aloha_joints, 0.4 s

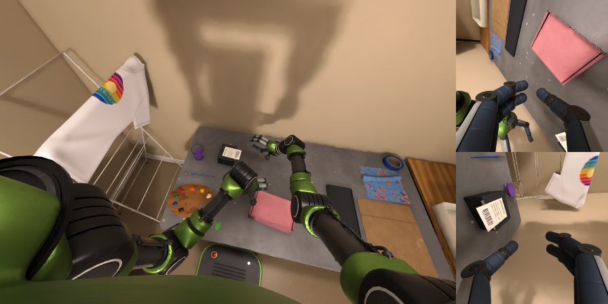R joints -3 31 49 33 -66 -80, 707 -10 1000, 33 90 -27, 2 28 96, 44, tips 0 -31 146, 12 30 147, -12 30 146. L joints -35 -3 115 -1 -105 -30, 429 -75 1041, 35 -62 -71, -26 66 -70, 13, tips 0 16 146, 12 -15 146, -12 -15 146. Torso joints 791. Base. Camera 104 13 1785, 54 12 -83, 21 -98 0
[-0.619, -0.048, 1.999, -0.021, -1.840, -0.520, 0.11, 0.000, 0.016, 0.146, 0.012, -0.015, 0.146, -0.012, -0.015, 0.146, -0.053, 0.536, 0.847, 0.583, -1.144, -1.394, 0.35, 0.000, -0.031, 0.146, 0.012, 0.030, 0.147, -0.012, 0.030, 0.146, 0.791, 0.000, 0.000, 0.000]

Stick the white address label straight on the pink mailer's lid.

[-0.618, -0.048, 1.994, -0.021, -1.834, -0.520, 0.10, 0.000, 0.015, 0.146, 0.012, -0.015, 0.146, -0.012, -0.015, 0.146, -0.052, 0.540, 0.836, 0.584, -1.138, -1.398, 0.35, 0.000, -0.031, 0.146, 0.012, 0.030, 0.147, -0.012, 0.030, 0.146, 0.776, 0.000, 0.000, 0.000]
